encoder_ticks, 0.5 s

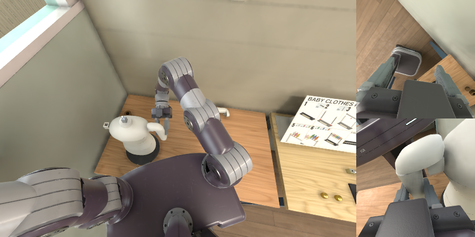R joints -15 73 -15 95 -153 -90 25, 303 -16 260, -88 23 -41, 33 93 -18, 35. L joints 98 2 22 130 -1 23 1, 19 447 308, -1 4 -100, 99 14 0, 94. Torso joints 750. Base. Camera 1 -15 909, 48 -13 -87, -27 -96 0
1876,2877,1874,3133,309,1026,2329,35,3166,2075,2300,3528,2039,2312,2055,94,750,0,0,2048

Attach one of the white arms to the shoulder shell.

1878,2866,1878,3145,305,1038,2326,49,3166,2070,2297,3530,2039,2318,2055,94,748,0,0,2048
